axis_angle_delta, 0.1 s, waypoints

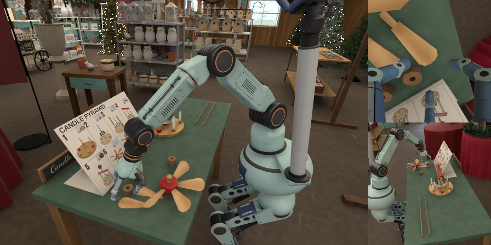R 533 306 50, 29 8 -95, 92 25 30, 76, tips 0 -46 146, 40 23 147, -40 23 146. Base. Camera 292 836 624, 4 -88 -47, -100 -6 2

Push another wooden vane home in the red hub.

position: -0.2 -0.2 -1.7; rotation: 0.17 0.63 -0.76 0.2; gripper: 7.5; thumb: 0.0 0.0 0.0; index: 0.0 0.0 0.0; middle: 0.1 0.0 0.0
base: 0.0 0.1 0.0
